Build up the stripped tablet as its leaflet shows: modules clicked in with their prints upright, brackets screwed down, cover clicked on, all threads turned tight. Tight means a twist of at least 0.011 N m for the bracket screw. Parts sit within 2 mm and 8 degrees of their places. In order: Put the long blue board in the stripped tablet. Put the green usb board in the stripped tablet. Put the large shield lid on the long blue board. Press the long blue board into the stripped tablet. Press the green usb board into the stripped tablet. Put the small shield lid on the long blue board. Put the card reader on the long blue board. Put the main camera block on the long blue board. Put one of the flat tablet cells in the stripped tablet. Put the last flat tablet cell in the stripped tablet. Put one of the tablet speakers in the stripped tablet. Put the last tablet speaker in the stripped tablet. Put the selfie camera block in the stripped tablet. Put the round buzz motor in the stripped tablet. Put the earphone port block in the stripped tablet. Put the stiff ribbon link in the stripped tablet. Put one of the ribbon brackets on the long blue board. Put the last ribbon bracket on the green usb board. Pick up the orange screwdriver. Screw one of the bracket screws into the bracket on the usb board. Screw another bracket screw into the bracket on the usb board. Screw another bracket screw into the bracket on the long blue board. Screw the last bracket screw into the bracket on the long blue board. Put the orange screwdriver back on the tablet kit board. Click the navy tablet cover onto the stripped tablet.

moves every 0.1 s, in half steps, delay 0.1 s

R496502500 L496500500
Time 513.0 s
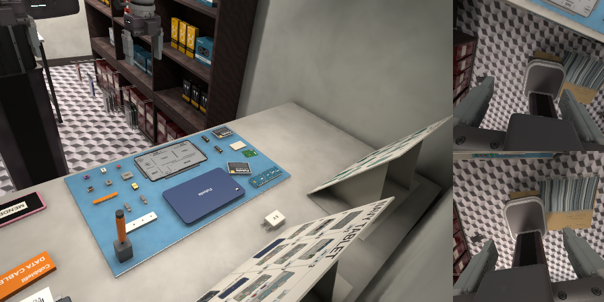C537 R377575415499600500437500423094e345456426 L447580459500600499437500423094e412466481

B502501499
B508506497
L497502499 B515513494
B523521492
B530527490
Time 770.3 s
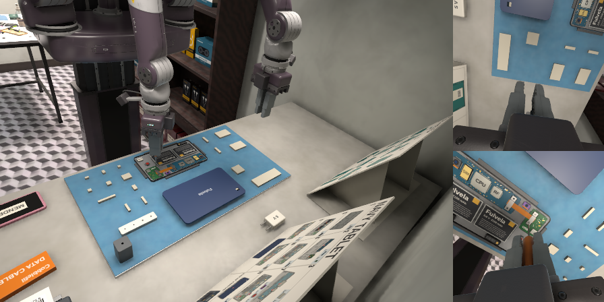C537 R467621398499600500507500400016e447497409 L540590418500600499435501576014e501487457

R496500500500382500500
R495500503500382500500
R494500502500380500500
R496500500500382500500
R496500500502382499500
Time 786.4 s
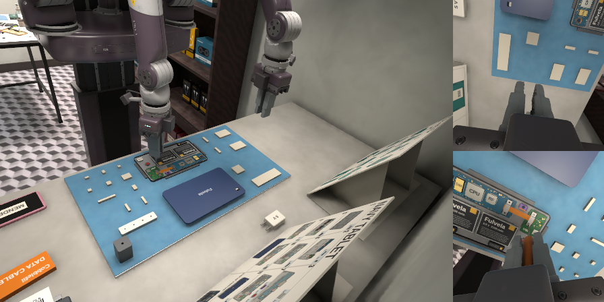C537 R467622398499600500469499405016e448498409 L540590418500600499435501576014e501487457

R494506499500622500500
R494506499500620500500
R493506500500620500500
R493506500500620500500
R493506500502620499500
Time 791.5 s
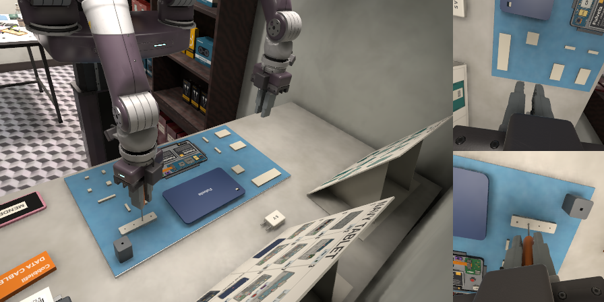C537 R469621351499600500454500411016e439508385 L540590418501600499435501576014e501487458

R497498502
hold
hold
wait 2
R497498499
hold
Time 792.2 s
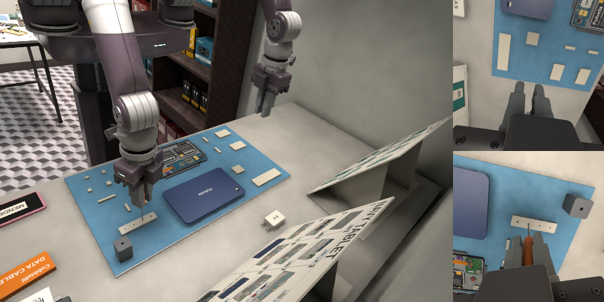C537 R469621352499600500454500411016e439508385 L540590418501600499435501576014e501487458

R496498500
R496498500
R496498500
R496498500
R497498502
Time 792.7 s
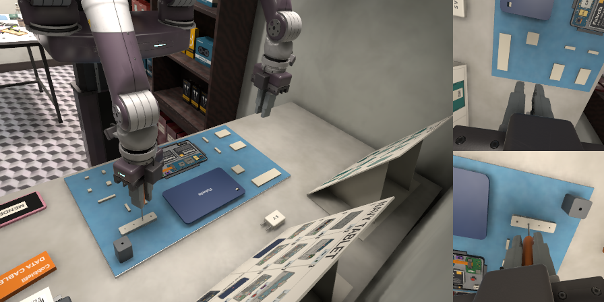C537 R469620351499600500454500411016e439508385 L540590418500600499435501576014e501487458

R497496502
hold
R496494500
R496490500
R496488500
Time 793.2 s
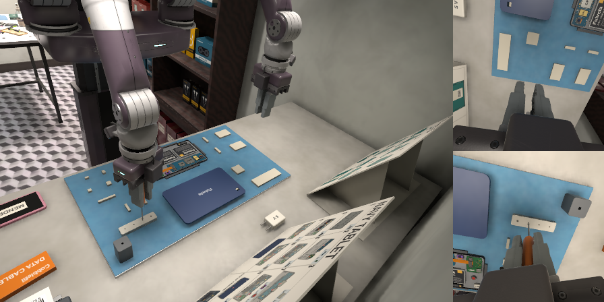C537 R469619351499600500454500411016e439507385 L540590418500600499435501576014e501487458

R497492502
hold
hold
R496500500
hold
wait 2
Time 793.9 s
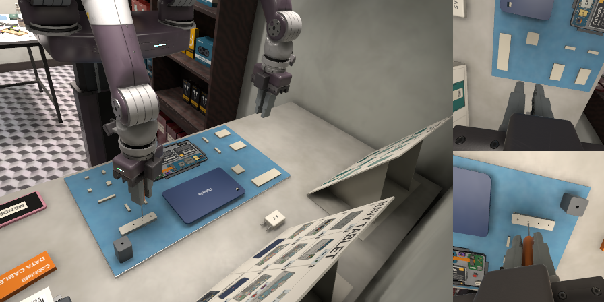C537 R469618351499600500454500411016e438506385 L540590418500600499435501576014e501487458

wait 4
R500496519500472500500
R502492537500442500500
R505494549499418498500
R509498558500404500500
R511500562500398500500
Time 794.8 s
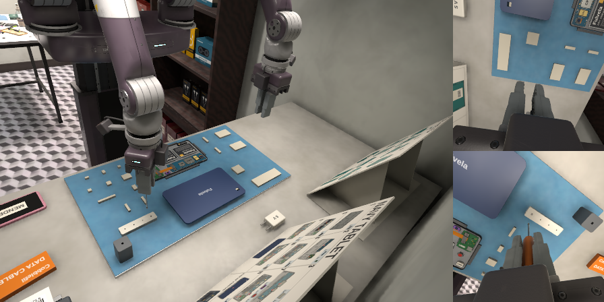C537 R470617360500600499501499400016e440502389 L540590418500600499435501576014e501487458

R510498560500396500500
R509500561502396499500
R509500561502396499500
R510500560500396500500
R510500560500398500500
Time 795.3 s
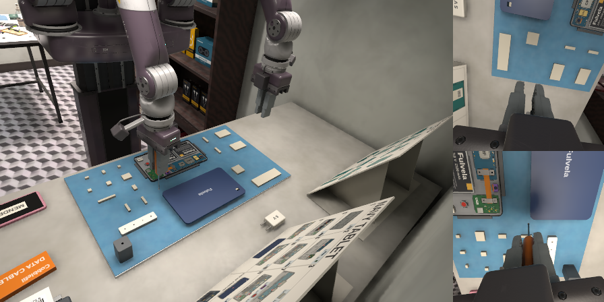C537 R474617376500600500584500446016e444498398 L540590418500600500435501576014e501487457

R510500563500396500500
R510500563502396499500
R510500560502396499500
R508502559501396502500
R507504555500402500500
